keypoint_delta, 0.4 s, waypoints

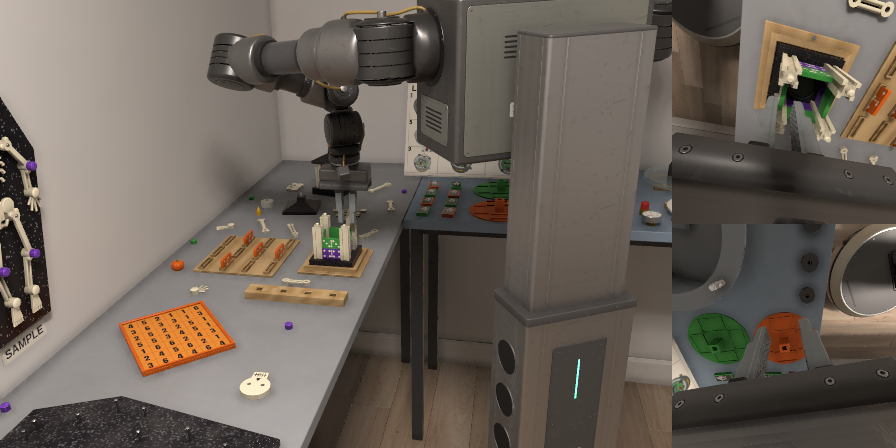R 551 465 1662, -1 100 0, -4 0 -100, 34. L 0 538 1400, 0 100 0, -97 0 26, 16. Base. Camera 655, -2 37 93, 100 5 0

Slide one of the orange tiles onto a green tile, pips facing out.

R500500500 L454477512500500500500500500 B500500500
